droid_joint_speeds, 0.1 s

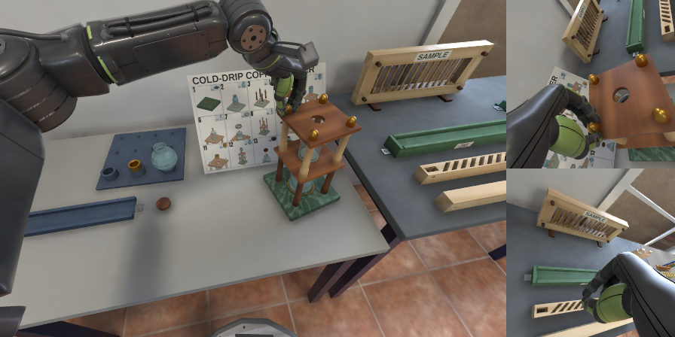R joints 89 64 -49 82 -118 98 -153, 522 -481 1093, -1 0 -100, 94 -35 -1, 0, tips 14 41 123, 18 52 125, 7 44 68, -10 41 61, -22 40 55. L joints 102 15 -89 83 83 -60 29, 546 -67 1003, 2 -3 -100, -74 68 -4, 11, tips 15 -33 124, 24 -59 125, 6 -60 125, -10 -40 59, -21 -40 54. Torso joints 338. Base. Camera 101 -1 1304, 66 2 -75, 2 -100 0

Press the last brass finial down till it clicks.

[0.00, 0.00, 0.00, 0.00, 0.00, 0.00, 0.00, 1.00, 0.000, 0.000, 0.000, 0.000, 0.000, 0.000, 0.000, 0.000, 0.000, 0.000, 0.000, 0.000, 0.000, 0.000, 0.000, 0.01, 0.00, 0.01, -0.01, 0.01, -0.01, -0.01, 1.00, 0.000, 0.000, 0.000, 0.000, 0.000, 0.000, 0.000, 0.000, 0.000, 0.000, 0.000, 0.000, -0.004, -0.011, -0.014, 0.000, 0.000, 0.000, 0.00]
